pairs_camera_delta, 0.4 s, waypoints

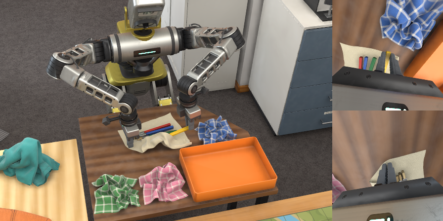R -142 130 1862, -1 74 67, -36 -63 69, 3. L 94 58 1876, 8 72 69, 44 60 -67, 13. Base. Camera 2164, 2 -74 -67

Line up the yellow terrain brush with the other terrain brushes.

R: position x=-8 y=+2 z=+4 rotation rx=+0.3 ry=-0.3 rz=+0.4 grip=+3 | L: position x=+2 y=+0 z=-1 rotation rx=-0.1 ry=-0.2 rz=-0.3 grip=-4 | base forward=+0 left=+0 turn_left=+0.0
